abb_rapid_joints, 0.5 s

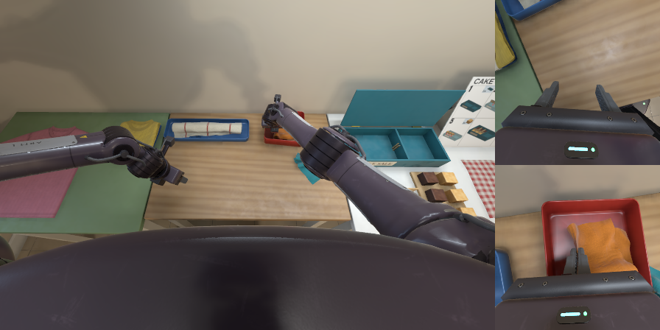R joints 57 -7 -58 6 -17 -37 67, 711 -137 32, 45 -21 -87, -15 -98 16, 3. L joints 80 66 -115 117 -49 -29 107, 411 266 121, 26 0 -97, -42 -90 -11, 72. Torso joints 864. Base. Head 0 62. Camera 121 3 756, 47 0 -88, 0 -100 0
T_ROB_R: MoveAbsJ [57.1,-7.5,-58.0,6.1,-17.5,-37.4,67.3], vmax, fine, tool0;
T_ROB_R: g_MoveTo 2.6;
T_ROB_L: MoveAbsJ [80.3,65.5,-114.8,116.7,-48.9,-29.0,107.0], vmax, fine, tool0;
T_ROB_L: g_MoveTo 72.1;
Set_torso [864.2];
Set_base [0.0,0.0,0.0];
Set_head [0.0,62.0];

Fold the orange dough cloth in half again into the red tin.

T_ROB_R: MoveAbsJ [55.9,-7.6,-50.5,6.7,-11.8,-40.2,58.0], vmax, fine, tool0;
T_ROB_R: g_MoveTo 0.0;
T_ROB_L: MoveAbsJ [80.3,65.5,-114.8,116.7,-48.9,-29.0,106.9], vmax, fine, tool0;
Set_base [0.0,-0.1,0.0];
Set_head [0.0,61.9];
